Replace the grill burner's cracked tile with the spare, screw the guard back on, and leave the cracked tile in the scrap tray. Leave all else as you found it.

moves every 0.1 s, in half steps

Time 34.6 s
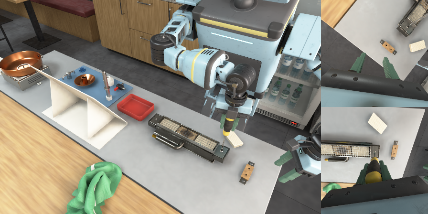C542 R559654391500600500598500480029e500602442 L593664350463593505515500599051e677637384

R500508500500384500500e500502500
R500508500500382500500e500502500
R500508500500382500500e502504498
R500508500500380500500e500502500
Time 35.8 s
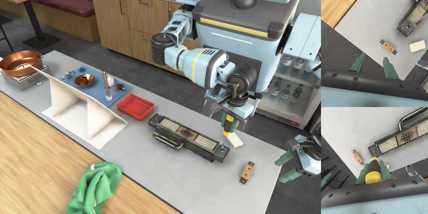C542 R560654390500600500424500565029e501601442 L593664350463593505515500599051e677637384

R502506502500382500500e498504502
R500502500500418500500
R500494500
R500492500500532500500
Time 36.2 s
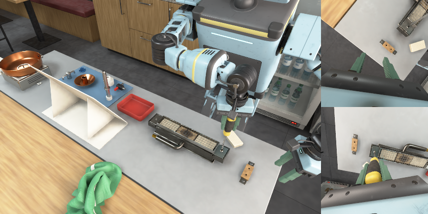C542 R560654391500600500401499513029e501601441 L593664350463593505515500599051e677637384

R498492500500586500500
R498498500500612500500e498496500
R498500500500618500500
R500500500500620500500
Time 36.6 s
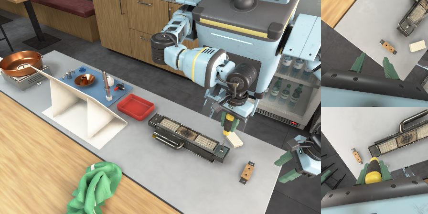C542 R559653391500600500436500577029e501601442 L593664350463593505515500599051e677637384

R500498502500620500500e500496500
R498500500502620500500
R498500498502618500500
R500502500502620500500e500500500
